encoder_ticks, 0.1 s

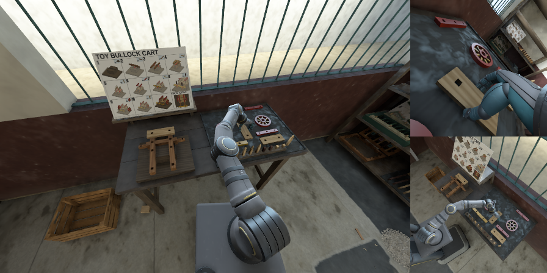R joints -24 84 -72 52 40 60 65, 638 -125 785, 0 0 -100, 21 -98 0, 50, tips 13 6 104, 18 69 105, 3 70 105. Torso joints 479. Base. Camera 18 157 1447, 65 -2 -76, -3 -100 0
1776,2999,1234,2636,2502,2731,2787,50,13,6,104,18,69,105,3,70,105,479,0,0,2048

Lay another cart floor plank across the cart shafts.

1776,2999,1234,2636,2502,2731,2787,32,14,24,103,18,61,104,3,65,104,479,0,0,2048
